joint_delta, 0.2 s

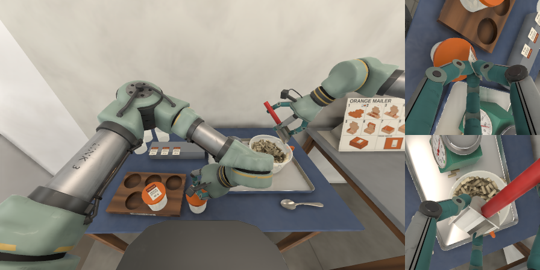R joints 125 59 -120 97 -83 74 -126, 539 -300 1049, 27 37 -89, 73 -68 -7, 88, tips 0 -11 147, 67 40 145, -53 42 145. L joints 102 -8 -102 116 -136 137 130, 350 14 941, 28 50 -82, 40 71 58, 0, tips 0 9 145, 5 -2 145, -6 -2 145. Torso joints 324. Base. Head 0 40. Camera 111 -3 1368, 76 0 -65, 0 -100 0

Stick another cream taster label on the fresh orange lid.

R500501500500500500500485t500522486i499490502m505479502 L494498495498496497502500t500490495i486507491m514507491 B500500500 E500500
